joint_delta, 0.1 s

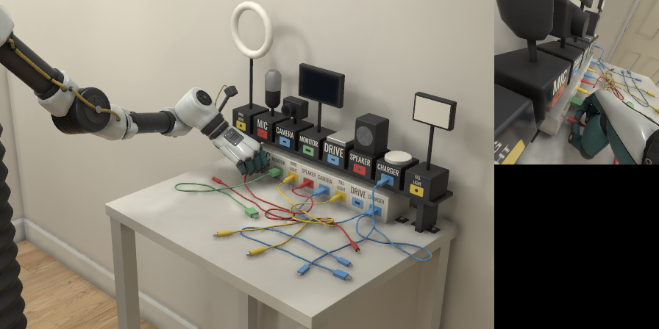R joints 31 19 43 -32 -64 119, 522 -553 15, 35 -20 -91, -31 -95 8, 0, tips 18 35 106, 19 53 108, 7 45 63, -10 43 56, -22 41 51. Torso joints 422. Base. Camera -1057 -1269 809, 83 39 -41, 43 -90 1

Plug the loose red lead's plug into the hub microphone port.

R527496455476529527500t504525484i507475479m500500500r500500500l500500500 B500500500
